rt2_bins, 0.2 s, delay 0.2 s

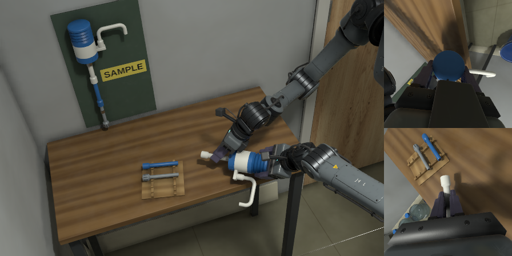R 596 -159 849, 56 -18 -81, -58 -78 -24, 15. L 476 -64 860, 33 -66 -68, 51 73 -46, 68. Base. Camera 902 807 1947, -17 -70 -69, -95 30 -7

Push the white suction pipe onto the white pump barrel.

0 131 125 129 128 127 127 255 124 130 127 130 130 127 97 128 128 128
